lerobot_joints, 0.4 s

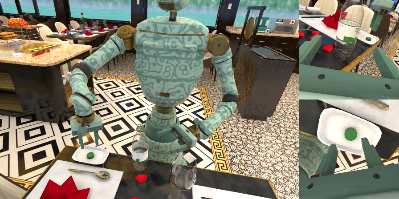R joints 61 38 -58 82 97 -113 -142, 544 -269 79, 1 0 -100, 56 -83 1, 46. L joints 15 28 -39 96 143 -22 73, 481 41 94, 58 -81 1, -81 -58 0, 100. Torso joints 312. Camera 1031 45 591, -87 -13 -48, -17 98 5
{"right_j1.pos": 61.4, "right_j2.pos": 37.7, "right_j3.pos": -57.7, "right_j4.pos": 81.6, "right_j5.pos": 97.3, "right_j6.pos": -112.6, "right_j7.pos": -142.3, "right_grip.pos": 42, "left_j1.pos": 14.9, "left_j2.pos": 28.0, "left_j3.pos": -39.1, "left_j4.pos": 95.7, "left_j5.pos": 142.6, "left_j6.pos": -21.6, "left_j7.pos": 73.1, "left_grip.pos": 91, "t1.pos": 312.5}

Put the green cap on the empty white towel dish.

{"right_j1.pos": 66.8, "right_j2.pos": 39.7, "right_j3.pos": -58.5, "right_j4.pos": 85.3, "right_j5.pos": 106.0, "right_j6.pos": -119.9, "right_j7.pos": -135.9, "right_grip.pos": 42, "left_j1.pos": 14.9, "left_j2.pos": 28.0, "left_j3.pos": -39.2, "left_j4.pos": 95.7, "left_j5.pos": 142.6, "left_j6.pos": -21.5, "left_j7.pos": 73.2, "left_grip.pos": 91, "t1.pos": 312.4}
